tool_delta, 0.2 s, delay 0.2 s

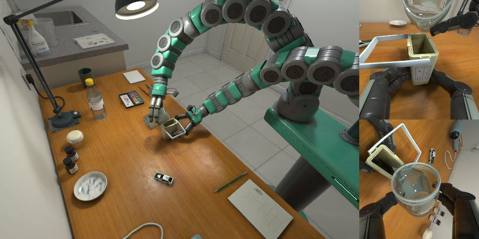R -76 544 596, -9 72 -68, -13 -69 -71, 60, tips 0 -42 145, 12 34 146, -12 36 147. L 0 635 623, -82 45 -35, -40 0 92, 33, tips 0 28 145, 12 -24 147, -12 -22 146. Camera 1415, 3 67 74, 100 -4 0

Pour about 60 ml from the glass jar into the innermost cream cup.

R502501500499498496486t500532492i500476494m500475494 L500500500500500500485t500488497i500512496m500509497
